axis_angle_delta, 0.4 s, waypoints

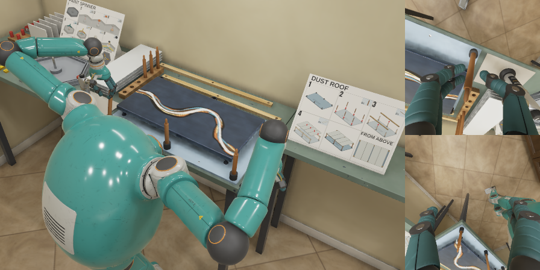R 216 -442 1136, 0 0 -100, -93 37 0, 126, tips 0 -75 146, 12 74 147, -12 74 147. L 277 429 1025, 10 1 -99, -50 87 -4, 26, tips 0 22 146, 12 -21 147, -12 -21 146. Base. Camera -461 -811 2000, 56 51 -65, 69 -72 3

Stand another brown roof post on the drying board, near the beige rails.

right position: 0.0 0.1 0.0; rotation: 0.08 0.11 -0.99 0.2; index: 0.0 0.0 0.0; middle: 0.0 -0.1 0.0
left position: 0.0 -0.1 5.2; rotation: -0.53 0.78 -0.32 0.1; gripper: 2.5; thumb: 0.0 -0.1 0.0; index: 0.0 0.0 0.0; middle: 0.0 0.0 0.0
base: 0.0 0.0 0.0
